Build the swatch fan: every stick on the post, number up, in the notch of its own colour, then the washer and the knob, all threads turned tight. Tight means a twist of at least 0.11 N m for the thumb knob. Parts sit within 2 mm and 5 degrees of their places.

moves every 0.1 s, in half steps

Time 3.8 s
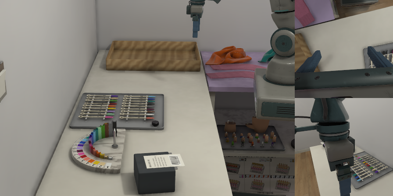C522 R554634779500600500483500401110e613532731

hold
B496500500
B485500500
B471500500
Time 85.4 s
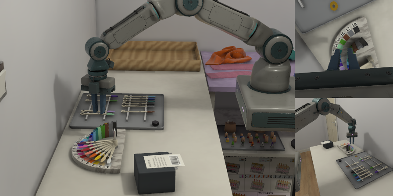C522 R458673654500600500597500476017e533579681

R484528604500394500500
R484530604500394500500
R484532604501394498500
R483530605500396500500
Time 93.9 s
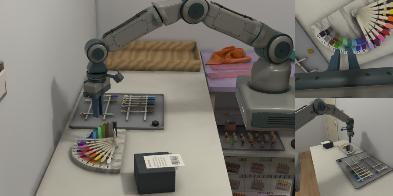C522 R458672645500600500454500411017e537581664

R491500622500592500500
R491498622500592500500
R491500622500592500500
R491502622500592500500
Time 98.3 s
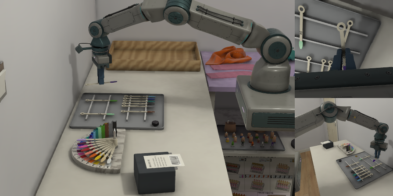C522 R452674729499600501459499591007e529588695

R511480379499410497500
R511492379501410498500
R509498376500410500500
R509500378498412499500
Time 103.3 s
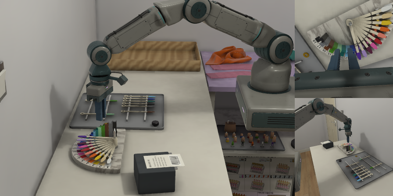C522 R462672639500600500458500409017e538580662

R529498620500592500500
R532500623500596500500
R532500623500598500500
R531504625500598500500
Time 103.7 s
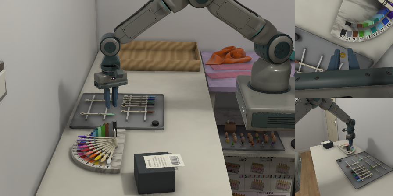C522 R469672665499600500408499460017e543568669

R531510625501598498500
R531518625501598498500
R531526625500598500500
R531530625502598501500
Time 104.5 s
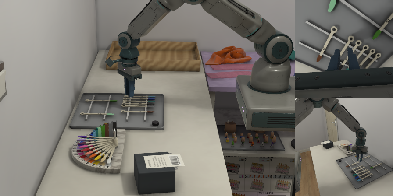C522 R483683719500600500452500588017e541567683

R529528613500590500500
R526524599502580501500
R518516568502554501500
R509508536500528500500
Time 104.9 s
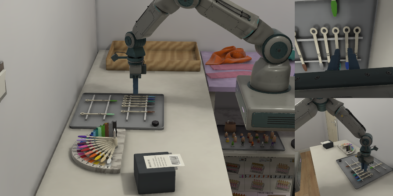C522 R488688737500600500500500600017e537572690

R503504514500512500500
hold
hold
hold
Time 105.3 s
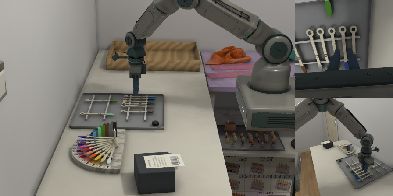C522 R488688738500600500504500600017e536573691

R500498500
hold
R500502500
R500510500
R497520501
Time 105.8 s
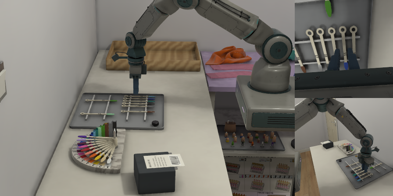C522 R488689738500600500503500600017e536574691

R497532501
R500534500
R500524500
R500512500
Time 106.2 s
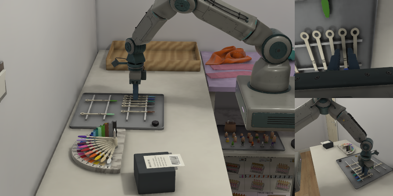C522 R488695739500600500503500600017e534577692

hold
hold
R500500500500500500483
hold
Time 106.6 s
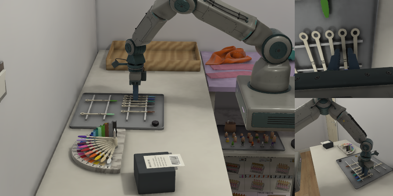C522 R488695739500600500503500600016e533578692

hold
hold
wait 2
R500492500
R500480500500498500500
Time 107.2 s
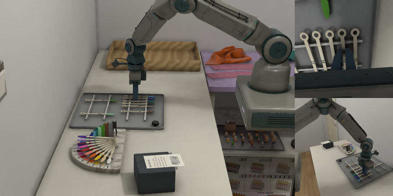C522 R488694739500600500503500600007e534577692

R499456491500492500500
R495432476500482500500
R487416443500458500500
R481416410501434498500
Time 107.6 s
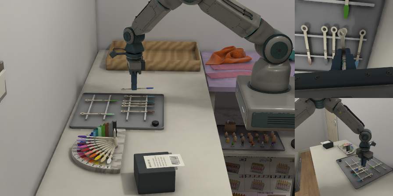C522 R486679730499600500480500598007e539569688

R475436386501416498500
R473458377500408500500
R473480375498406499500
R472494372499406497500
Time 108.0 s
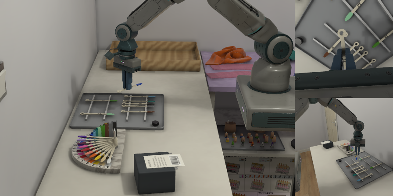C522 R480671703500600500422500563007e546561679

R472500372500404500500
R472502374500404500500
R473500375498406499500
R472500372498406499500
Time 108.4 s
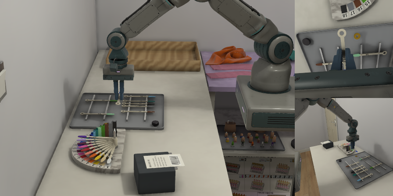C522 R473672676500600500400500495007e546563672

R472502372500404500500
R472502374500404500500
R473504375500406500500
R473508377498406499500
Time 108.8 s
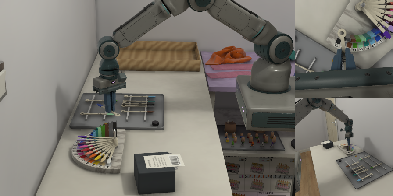C522 R467672648500600501428501430007e543570666

R475514382498412499500
R477518398499424502500
R485514431499448502500
R494506463500472500500
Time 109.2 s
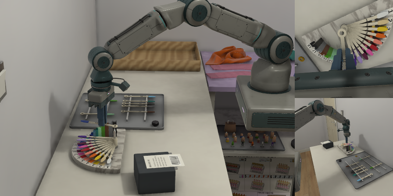C522 R463675630500600501469501405007e538582659

R497502486498488499500
hold
hold
hold
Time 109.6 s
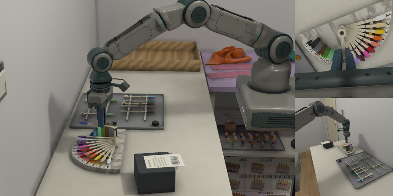C522 R463675629500600500472500404007e538583659

R499508502
R499516502
R499520502
R500516500
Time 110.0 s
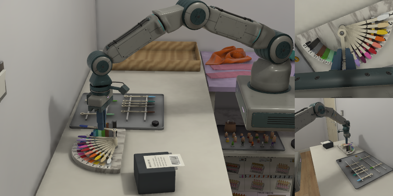C522 R462679629500600500472500404007e537585659

R500508500
R500502500
hold
hold
R500518500
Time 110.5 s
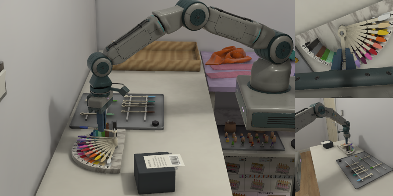C522 R462680629500600500472500404007e537585659

R500534500
R500532500
R502516501
R502506501
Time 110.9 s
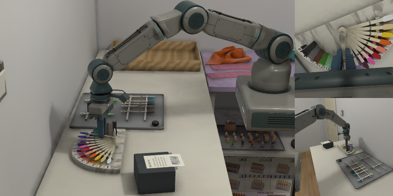C522 R463685629500600500472500404007e536588658

hold
hold
R500500500500500500510
hold
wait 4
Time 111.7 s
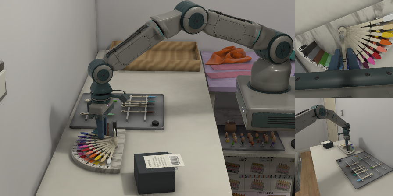C522 R463685629500600500472500404017e536588658

hold
hold
R500498500
R500492500
R499480502
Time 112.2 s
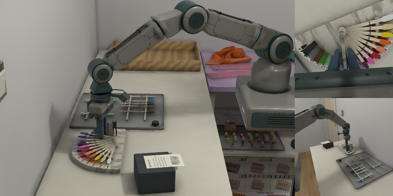C522 R463684629500600500472500404017e536588658

R499458502
R501440507500506500500
R508444529500522500500
R511460557500538500500
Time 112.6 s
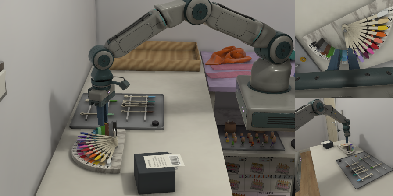C522 R464673633500600500462500408017e539581660

R518480589500560500500
R523494613500580500500e524446525
R527498625500588500500e522452526
R527498625500590500500
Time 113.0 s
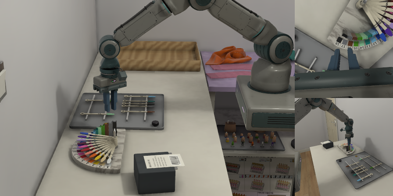C522 R469672657500600500417500445017e543569666

R528502628500590500500
R528504626501590498500
R527512625501590498500
R527520625500588500500
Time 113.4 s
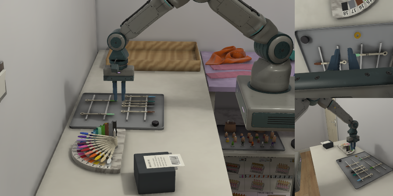C522 R475674684500600500401500510017e545564673

R528526628502588501500
R528528628502590501500
R527530625500590500500
R526530627500588500500
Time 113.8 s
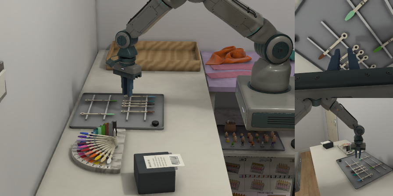C522 R481680712500600500429500570017e543565680

R528530628500588500500
R527530623500588500500
R526528616500582500500
R521524602502572501500
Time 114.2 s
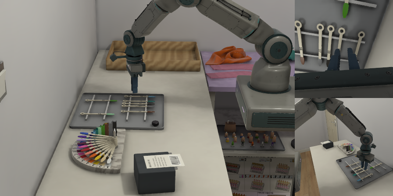C522 R487686738500600500485500599017e537571690

R515516569502550501500
R509508536500526500500
R503502514500510500500
hold
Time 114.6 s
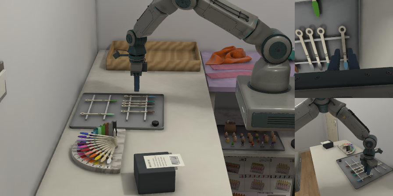C522 R489688745500600500504500600017e535575695

hold
hold
R500506500
R498514499
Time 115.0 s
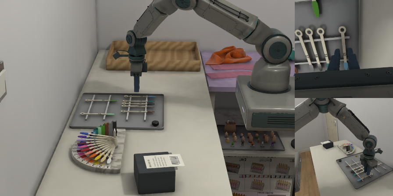C522 R489689745500600500503500600017e535575695

R498528499
R498536499
R500530500
R500518500
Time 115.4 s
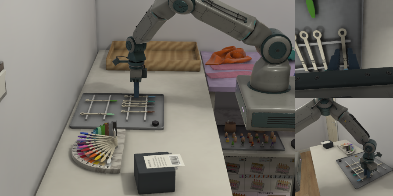C522 R488695745500600500503500600017e533579696

R500508500
hold
hold
R500498500500500500483
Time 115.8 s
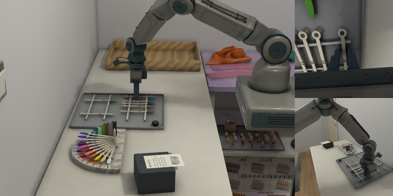C522 R488696745500600500503500600013e533579696

hold
hold
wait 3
R500494500
R501482498
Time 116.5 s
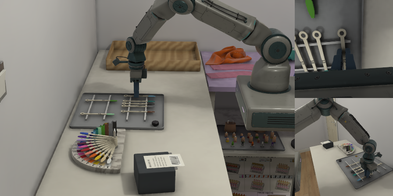C522 R488695745500600500503500600007e533579696

R499456491500494500500
R496430479500484500500
R489416448500464500500
R483416415501444498500
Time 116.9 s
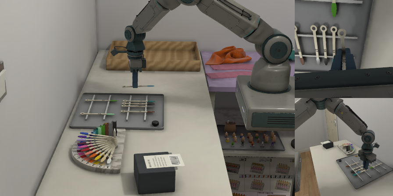C522 R487680737499600500484500599007e538570691

R478434394501430498500
R477458387501424498500
R476480384500422500500
R475494382498420499500
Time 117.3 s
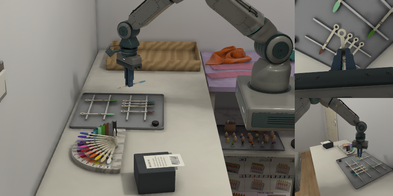C522 R481672712500600500433500574007e545562681

R475500382498420499500
R475500382500420500500
R475500382500420500500
R475500382498422499500
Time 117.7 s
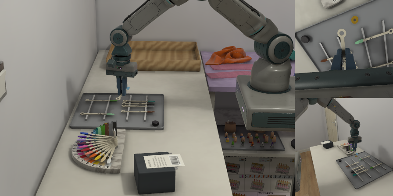C522 R476672687500600501402500522007e546562674

R476502384498422499500
R476502384500422500500
R477500382500420500500
R475500382500420500500
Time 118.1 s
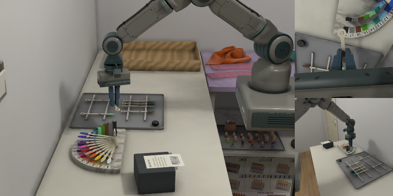C522 R470672661500600501407501463007e545566668

R477500382498422499500
R476502384498422499500
R477510393499426502500
R480518406499436502500
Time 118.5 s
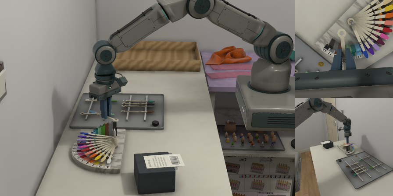C522 R465673637500600500442500418007e541575661

R488518435500456500500
R492514467500478500500
R496506488497492501500
hold
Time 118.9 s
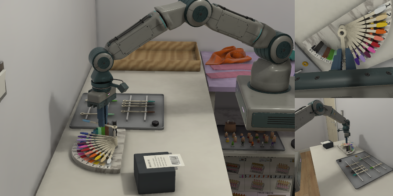C522 R463676630500600500456500410007e539582658

R500498500500500500500
hold
hold
R501508503
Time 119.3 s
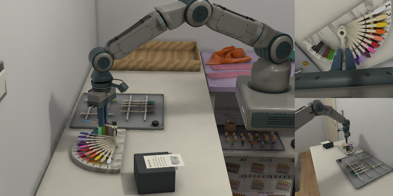C522 R463676630500600500456500410007e539582658

R499516502
R499520502
R500516500
hold
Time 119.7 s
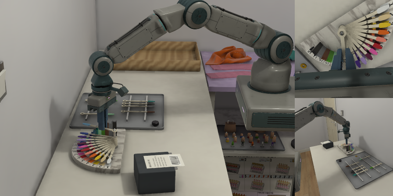C522 R463679631500600500456500410007e538584658

R500502500
hold
hold
R500516500
R500530500
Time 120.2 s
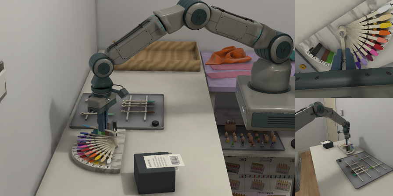C522 R463682631500600500456500410007e538585658

R499528502
R500514500
R502506501
hold
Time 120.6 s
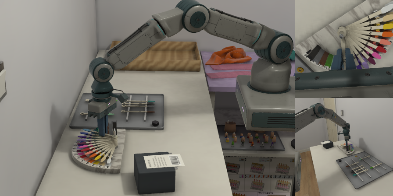C522 R463685631500600500456500410007e537587658

hold
R500500500500500500510
hold
hold
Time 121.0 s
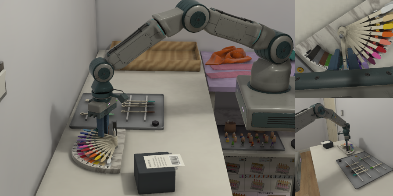C522 R463685631500600500456500410017e537586658

hold
hold
R499492502
R499480502
R501458503
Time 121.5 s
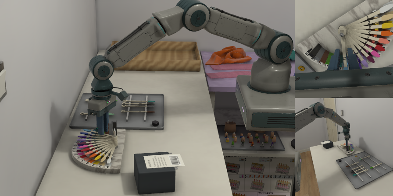C522 R463682631500600500456500410017e537585658

R501442507500504500500
R506446526500522500500
R514464555500542500500
R520482588500566500500
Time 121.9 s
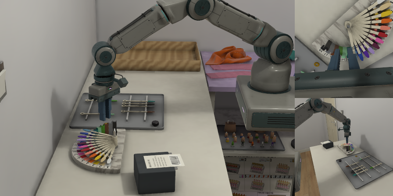C522 R465672639500600500437500422017e541577660

R526494612500584500500
R528500622500594500500
R527504623500596500500
R529512624500596500500
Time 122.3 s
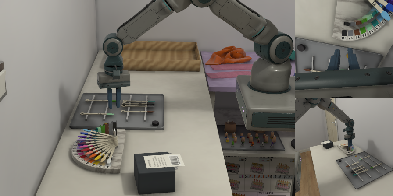C522 R472673665500600500402500482017e545567667

R529520624500594500500
R529524624500594500500
R529528624500596500500
R529530624500596500500
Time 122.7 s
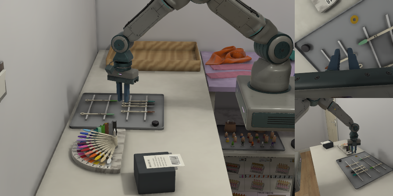C522 R478678692500600500414500552017e545565673

R529530624500596500500
R529530624500594500500
R529530624500592500500
R528528617500588500500
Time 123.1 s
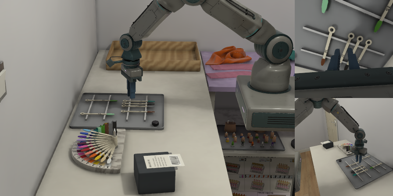C522 R485685719500600500469500595017e541568681

R524526600500578500500
R516516567503552499500
R509508536503528499500
hold
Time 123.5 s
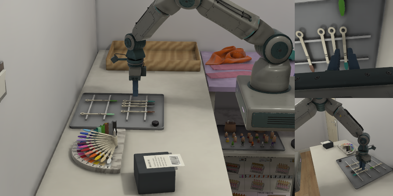C522 R488688732500600500503500600017e537572686

R501502503500502500500
R500500500
hold
R500500500
R500506500
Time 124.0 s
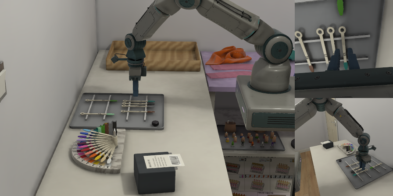C522 R488688732500600500503500600017e537572686

R498514499
R498526499
R500534500
R499528502
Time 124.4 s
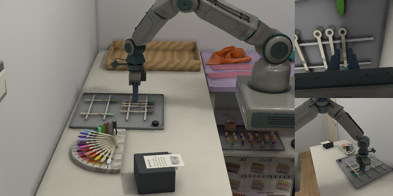C522 R488694732500600500503500600017e535575687

R499518502
hold
hold
R500500500500500500483
